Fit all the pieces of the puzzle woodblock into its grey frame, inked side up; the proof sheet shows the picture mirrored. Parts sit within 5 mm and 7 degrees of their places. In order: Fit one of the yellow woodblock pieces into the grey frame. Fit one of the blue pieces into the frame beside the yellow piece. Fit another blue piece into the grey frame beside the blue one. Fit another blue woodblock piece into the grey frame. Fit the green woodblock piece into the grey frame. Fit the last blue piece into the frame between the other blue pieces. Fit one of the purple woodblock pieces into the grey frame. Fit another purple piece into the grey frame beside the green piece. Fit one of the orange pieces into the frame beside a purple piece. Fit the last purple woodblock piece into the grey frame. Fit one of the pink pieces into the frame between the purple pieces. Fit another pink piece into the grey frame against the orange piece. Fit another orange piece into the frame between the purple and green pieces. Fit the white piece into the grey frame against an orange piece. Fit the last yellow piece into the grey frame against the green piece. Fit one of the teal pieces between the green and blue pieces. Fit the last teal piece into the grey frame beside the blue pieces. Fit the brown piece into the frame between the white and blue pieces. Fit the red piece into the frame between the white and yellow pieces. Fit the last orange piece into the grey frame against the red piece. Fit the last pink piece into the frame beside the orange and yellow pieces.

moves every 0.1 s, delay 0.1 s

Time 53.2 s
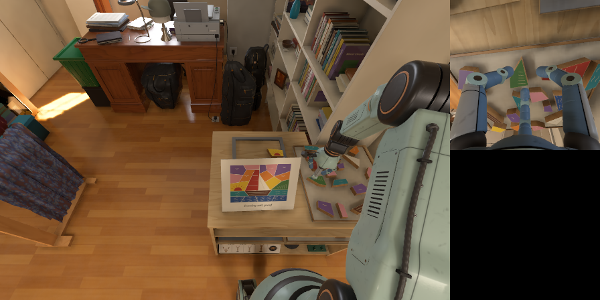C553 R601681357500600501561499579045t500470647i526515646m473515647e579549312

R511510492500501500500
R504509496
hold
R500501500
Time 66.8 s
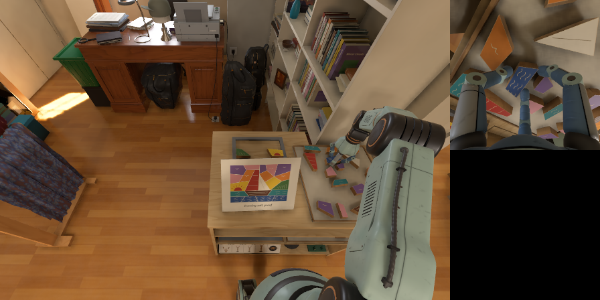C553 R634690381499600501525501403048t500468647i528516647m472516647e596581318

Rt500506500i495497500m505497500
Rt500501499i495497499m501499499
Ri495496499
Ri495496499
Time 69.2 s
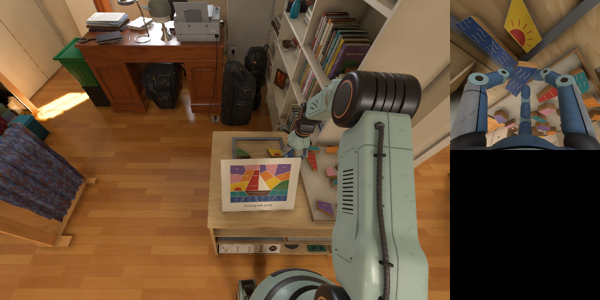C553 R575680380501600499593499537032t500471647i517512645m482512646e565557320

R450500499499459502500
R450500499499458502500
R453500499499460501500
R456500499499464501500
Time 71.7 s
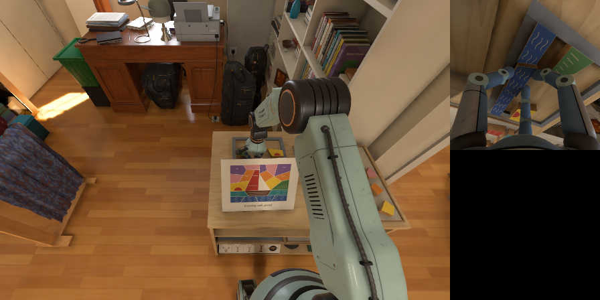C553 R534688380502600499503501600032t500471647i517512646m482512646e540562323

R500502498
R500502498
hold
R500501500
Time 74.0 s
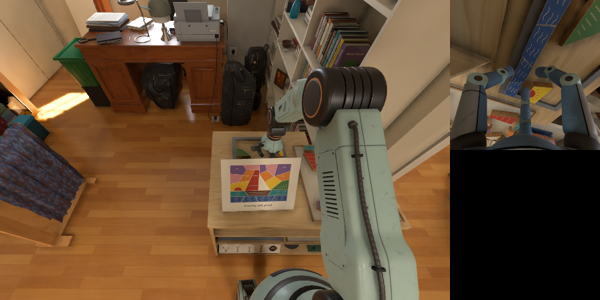C553 R553681377501600499510501599043t500470647i525514646m475515647e550554320

R558500497500507500500
R559500496501507500500
R559500497501507500500
R559500497500507499500
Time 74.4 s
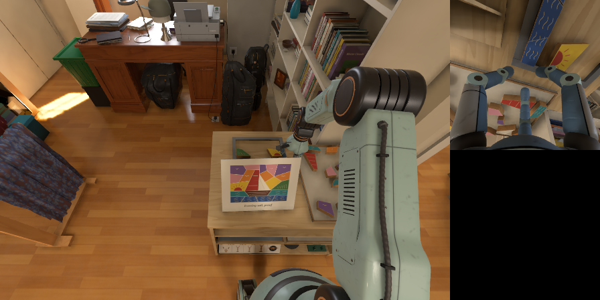C553 R575681376500600500519500598043t500470647i525514646m475515647e564554319

R558501496500506499500
R559501496501506500500
R559500497501507500500
R559500497500507500500
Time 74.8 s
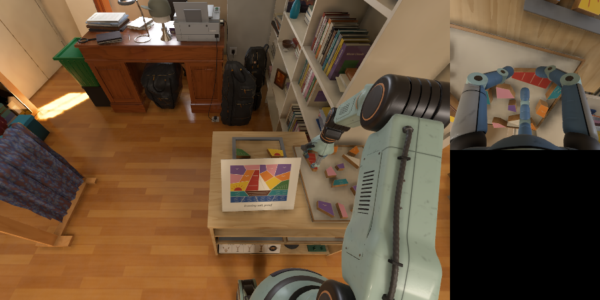C553 R605681374500600501530500595043t500470647i525514646m475515647e579557317

R554500497500506500500
R551501497500506500500
R543501497501505499500
R536502498501504499500
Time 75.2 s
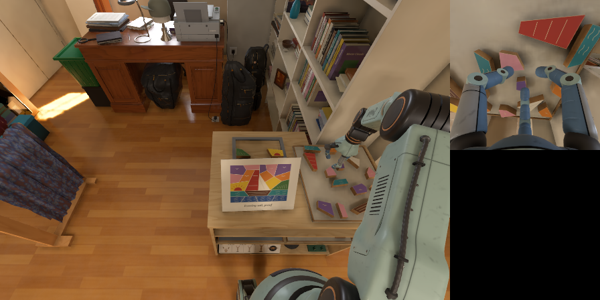C553 R628681372499600500539500592043t500470647i525514646m475515647e592564315

R526504498500503500500
R516509499500502500500
R507509500
R502504500
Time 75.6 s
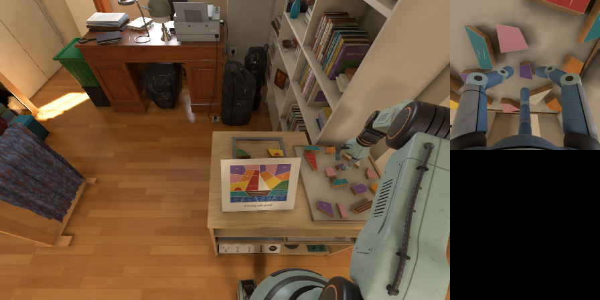C553 R638684372499600501543500590043t500470647i525514646m475515647e598570313

hold
hold
R500501500t500502499i499500500m501499500
R500505501t500506499i496498500m504498500
R500509501
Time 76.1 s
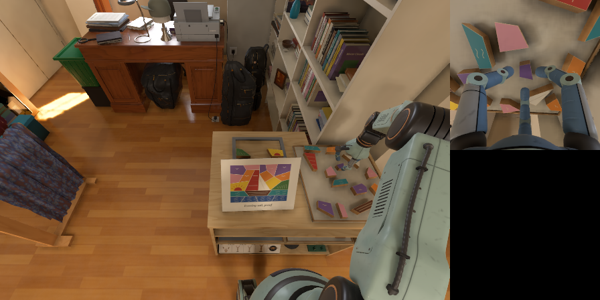C553 R638684372500600501542499591043t500470647i525514646m475514647e598571314

R500511500t500502500i499499500m501499500
R500511500t500503499i496497498m505497498
R499510500t500499500i500499500m501500500
R499507500t500503499i496498498m505498498
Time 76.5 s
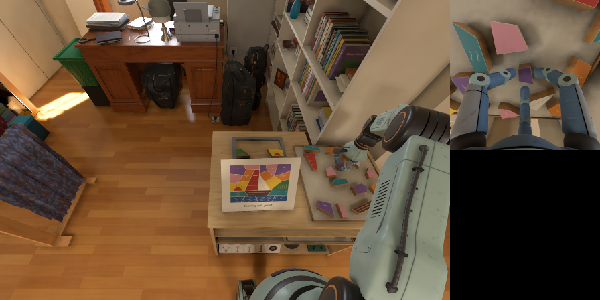C553 R638689372500600501542499591035t500475646i522513646m478512646e599574314

R500503500t500505498i493496497m507496497
Ri493496497
Rt500504499m505497498
Rt500502500i497499500m503499500
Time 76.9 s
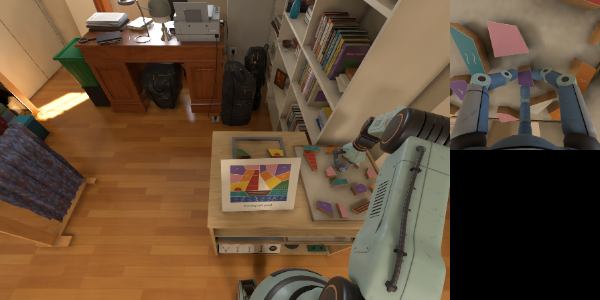C553 R638691372500600501542499591026t500478645i518510644m483510644e599575315

hold
Rt500503499i496498499m503499499
R500499500t500504499i495497498m505497498
R500491500
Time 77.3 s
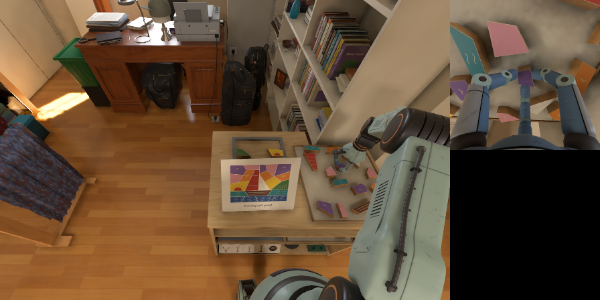C553 R638690372500600501542499591026t500478645i518510645m483510645e599575315

R498481501500502500500t500504499i494496498
R488475505500507500500
R476476510499513500500
R461484516499521500500
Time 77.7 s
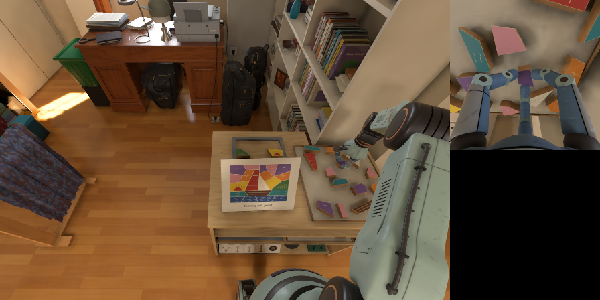C553 R636684373500600501547499588024t500479646i517510645m484509645e597570314

R450494520500528500500m505498498
R445499521500531500500
R443500521500531501500
R445500522500531501500
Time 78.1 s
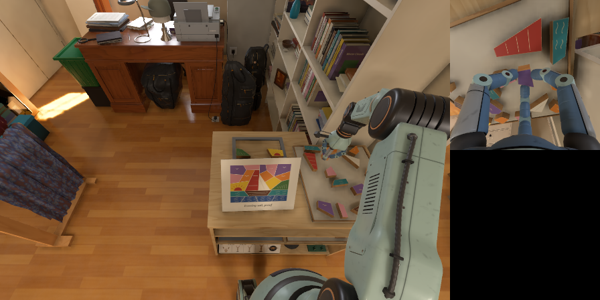C553 R616679381500600501576499564024t500479646i517510645m484509645e586565318

R445500522500532500500
R444500522500531500500
R443500522500531501500
R445500522500531501500
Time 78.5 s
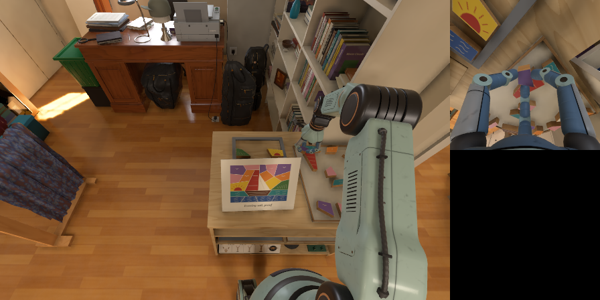C553 R591679391500600501597499523024t500479646i517510645m484509645e572566323

R445500522501532500500
R444500522501532500500
R446501522501530501500
R451500520500528501500
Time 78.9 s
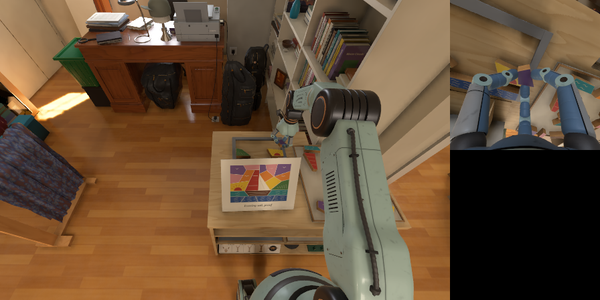C553 R567679401500600502597500475024t500479646i517510645m484509645e559571327

R456500517500525501500
R462501515501521500500
R468502512501518500500
R479505508500512501500
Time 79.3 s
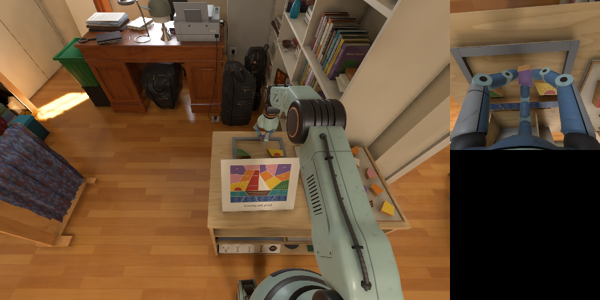C553 R547679409500600502581501441024t500479646i517510645m484509645e549579329

R488509505500507501500
R496507503
hold
R500500500i494496497m505499499
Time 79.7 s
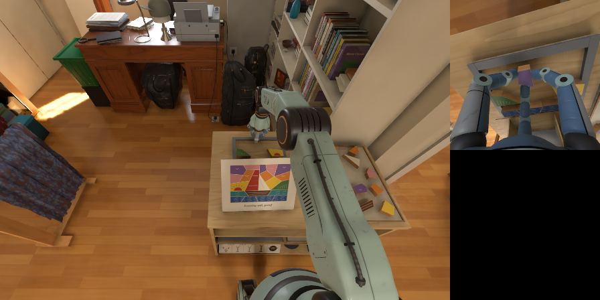C553 R540682411500600502572502431024t500479646i517510645m484509645e546586330

hold
hold
R500502499500500499500
R501504499
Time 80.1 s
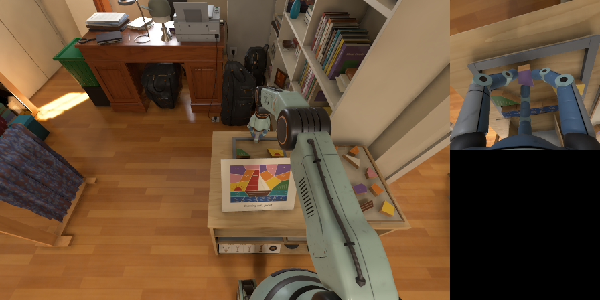C553 R540682411499600502573502431024t500479646i517510645m484510646e546585330

R501505499
R501505500
R500506500
R500506500
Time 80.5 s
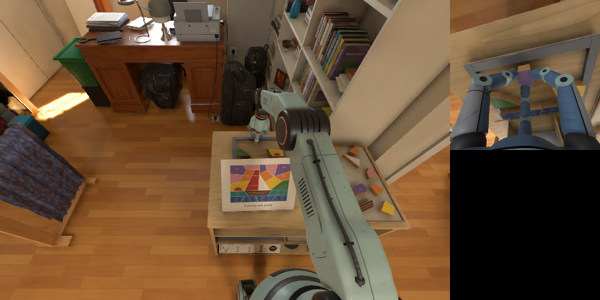C553 R541684411500600502573501431024t500479646i517510645m484510646e545586331

R500506500
R500505501501500499500
R500505501
R500505500
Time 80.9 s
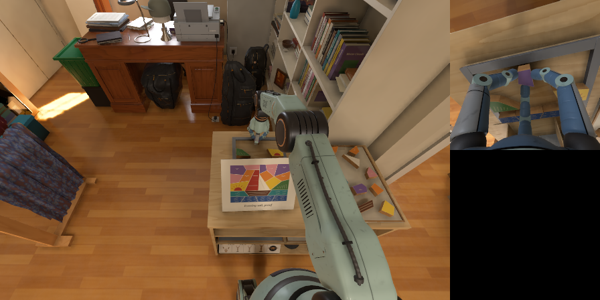C553 R541687411501600503573501431024t500479646i517510645m484510646e545588331

R500505500
R500505501
hold
R500500500m506497497
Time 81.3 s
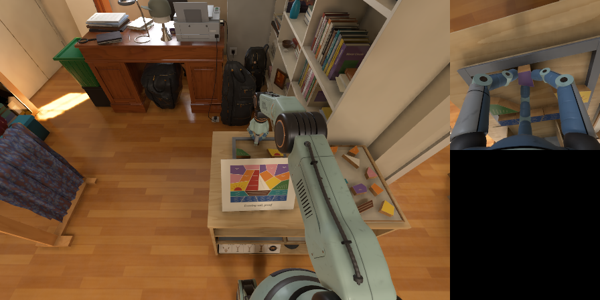C553 R541688412501600503573501431024t500479645i517510645m483510646e545590331

R500499500
hold
hold
hold
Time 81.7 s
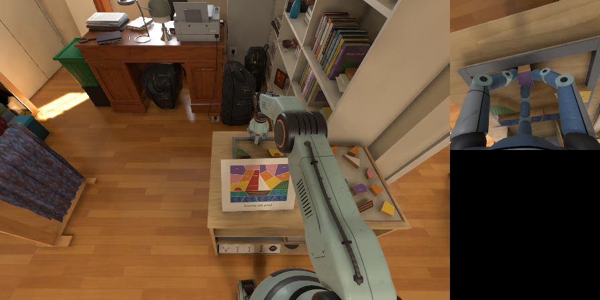C553 R541688411501600503573501431024t500479646i517510645m483510645e545589331

hold
R500498500
R500494500
R500491500
R500489500
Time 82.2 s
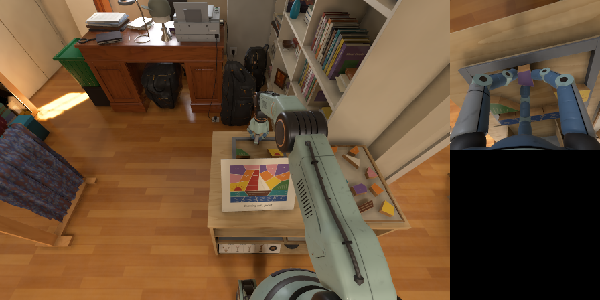C553 R541687411501600503573501431024t500479646i517510645m484510645e545588331

R500490500
R500493500
R500496500
hold
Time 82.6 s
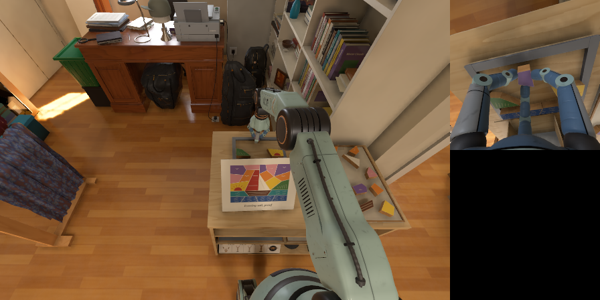C553 R541683411501600503573501431024t500479646i517510645m484510645e545585330

hold
hold
R500501501498500500500
R500502502495500500500
R500503501494500500500
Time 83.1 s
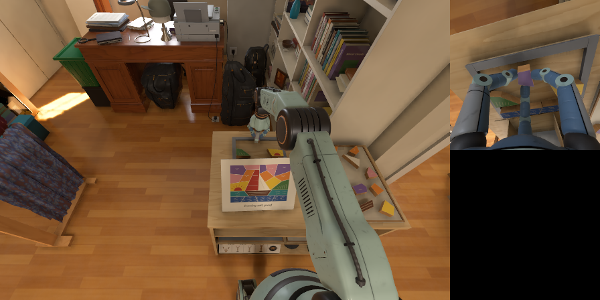C553 R541683411501600502573500431024t500479646i517510645m484510645e545586331

R500504500
R500506499
R500506500
R500506500
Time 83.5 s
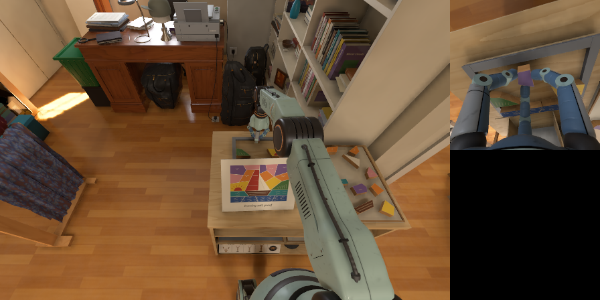C553 R541684411501600497573497431024t500479646i517510645m484510645e545594331

R500506500
R500506500
R500506500
R500504500
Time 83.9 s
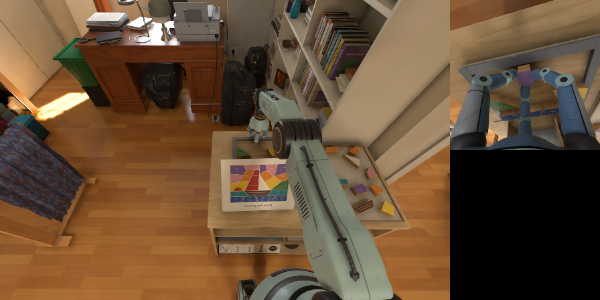C553 R541687411501600497573497431024t500479646i517510645m484510645e545597332

R500504501
R500503501
R500503501
hold
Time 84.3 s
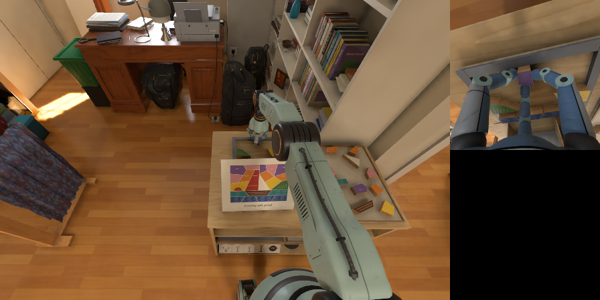C553 R541689411501600496573497431024t500479646i517510645m483510645e545599332

R500502501i495495498
hold
hold
Ri496495498m505498498
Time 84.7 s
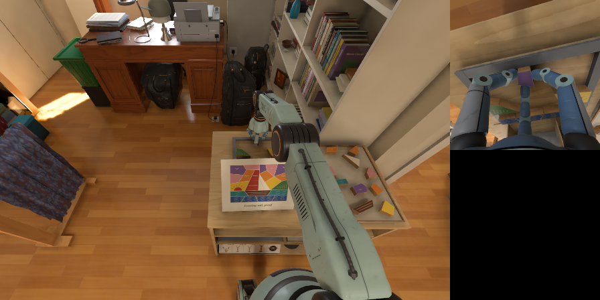C553 R541689412501600497573497431025t500479646i517510645m483510645e545600332

Rt500502499i498498499m502499499
Rt500499500i501500500m499500500
Rt500497500i502501500m498501500
Rt500495500i504502500m496502500
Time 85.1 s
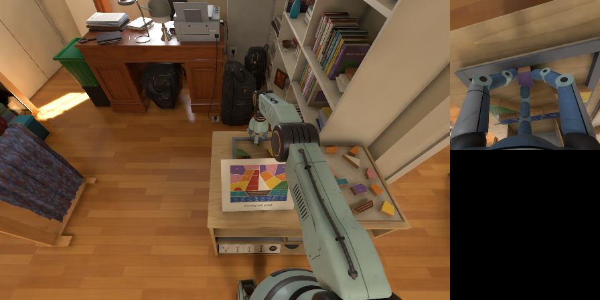C553 R541689412501600497573497431027t500478646i518511645m482510646e545600332

Rt500490500i509505500m491505500
Rt500492501i509505501m491505501
hold
hold
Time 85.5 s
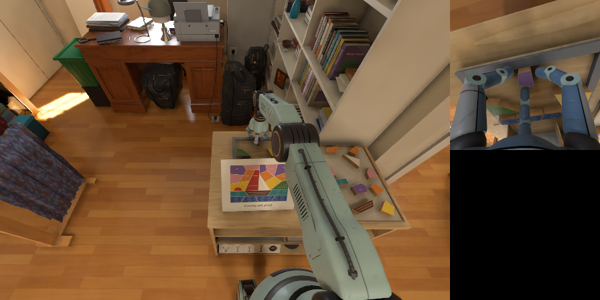C553 R541689412501600497573497431045t500469646i526515646m474515646e545600332

R500499500
R500498500
R500491500
R502482499
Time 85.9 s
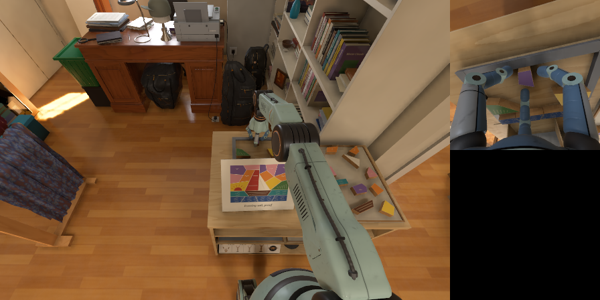C553 R541689412501600497573497431048t500468647i527516646m472516646e545599332

R512480492500495500500
R526484482500488501500
R537490472500483501500
R544495465500479501500
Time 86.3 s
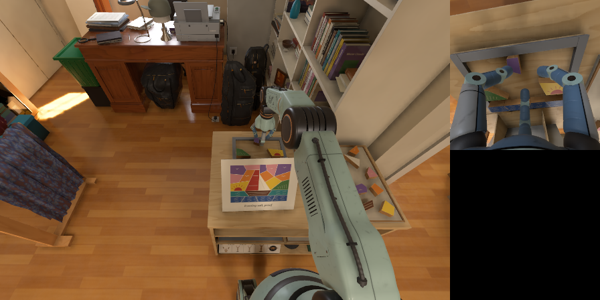C553 R549681406501600497580498440048t500468647i527516646m472516646e548585330

R547498460500477501500
R546499457500476501500
R544500455500476501500
R542500453500476501500
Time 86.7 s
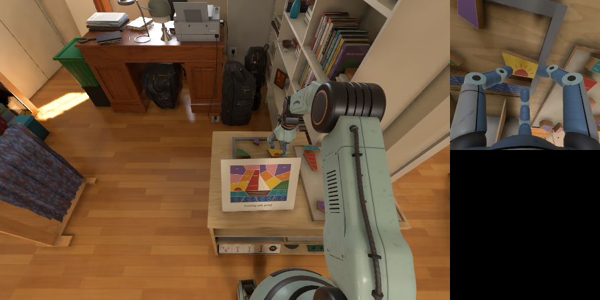C553 R568681389500600499596499472048t500468647i527516646m472516646e559565325

R539500452499476501500
R537499450499475500500
R535499448500475500500
R532500448500476501500
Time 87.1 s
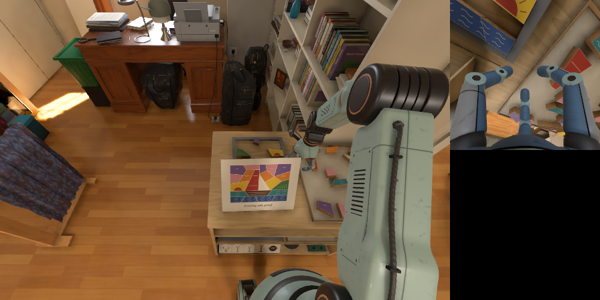C553 R585681367500600499600500509048t500468647i527516646m472516646e569552317

R530500446500476501500
R528499445500476500500
R524499447500477500500
R520500452500480500500
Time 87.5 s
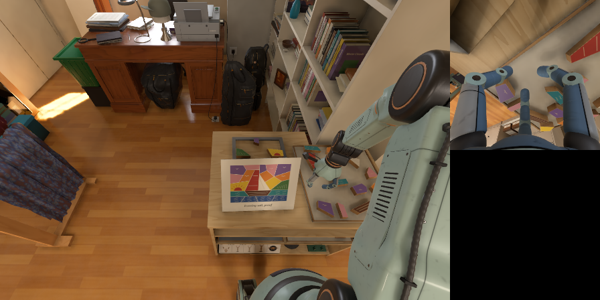C553 R598681343500600501590500543048t500468647i527516646m472516646e578543308

R516501457500482500500
R512502463500485500500
R508506474499490500500
R505511485499494500500
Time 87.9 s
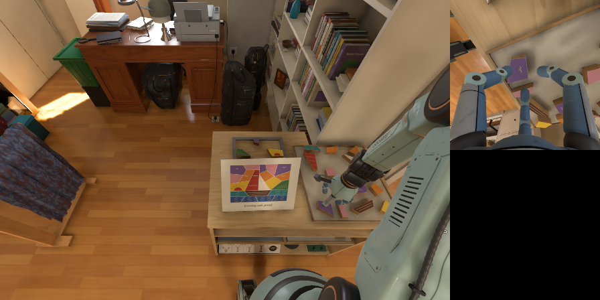C553 R604681326499600501577500564048t500468647i527516646m472516646e585538301

R502510494
R500505498
hold
hold
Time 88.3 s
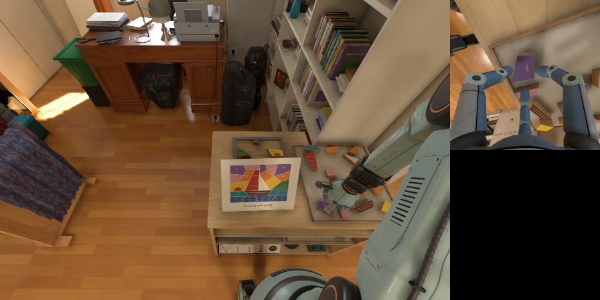C553 R605685323499600501575500567048t500468647i527516646m472516646e587540301

R499505501
R498509501
R498511501
R499512500
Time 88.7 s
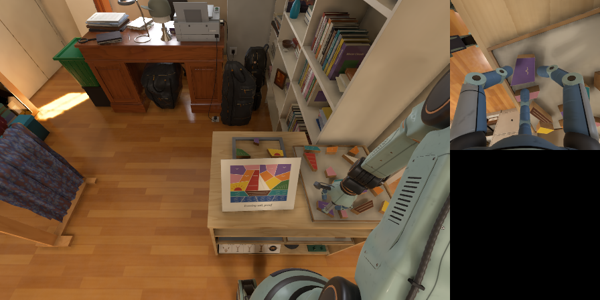C553 R605687323499600500575500567048t500468647i527516646m472516646e588542302

R500510500
R501506500
R500503500
hold
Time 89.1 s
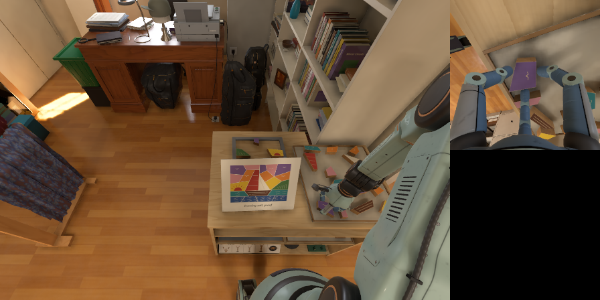C553 R605691323499600500575500567048t500468647i527516646m472516646e589545304

hold
R500500500t500505500i496498500m504498500
hold
Rt500505500i496498500m504498500
Rt500501500i499499500m501499500
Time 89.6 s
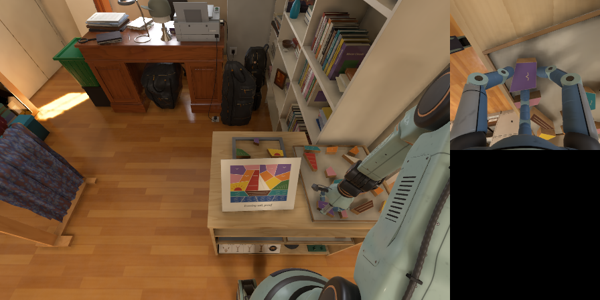C553 R604691323499600500575500567043t500471647i526515647m474515647e589546305

Rt500505498i495497498m505497498
Rt500507497i492494497m509495497
R500499500
R500491500m508495497
R500481502i492495497
R501475512500499500500m507495497
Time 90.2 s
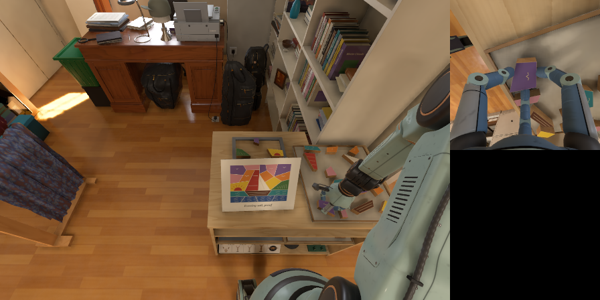C553 R604688323499600501575500566041t500472646i525515646m476515646e589544304

R501476526
R500483542500498500500
R497493553500497500500
R492499557500497500500
